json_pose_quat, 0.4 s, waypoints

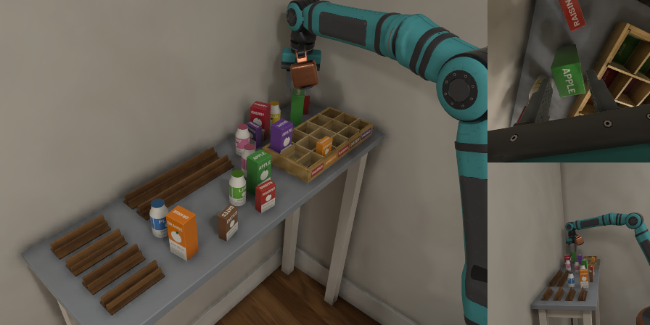R 852 -23 115, 0 0 -100, -61 -79 0, 48. Camera -95 701 685, 71 -40 -58, -49 -87 0
{"arm": {"position": [0.852, -0.023, 0.115], "rotation": [0.000, 0.946, -0.325, 0.001], "gripper": 0.048}}

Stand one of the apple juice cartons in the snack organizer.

{"arm": {"position": [0.852, -0.023, 0.096], "rotation": [0.000, 0.946, -0.323, 0.001], "gripper": 0.042}}
